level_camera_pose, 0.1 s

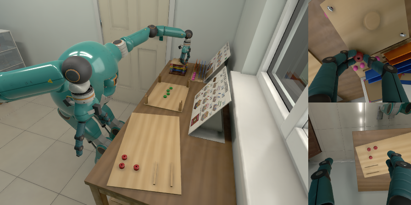R -193 415 399, 0 100 0, 31 0 95, 126, tips 0 -75 146, 12 74 147, -12 74 147. L 286 542 1418, 1 100 -1, 76 0 65, 14, tips 0 16 145, 12 -15 146, -12 -16 146. Base. Camera 666, 2 57 82, 100 -3 0
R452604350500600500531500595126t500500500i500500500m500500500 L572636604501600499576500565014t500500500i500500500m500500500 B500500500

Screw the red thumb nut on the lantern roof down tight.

L572636604501600499597499523000t500491497i500505498m500506498
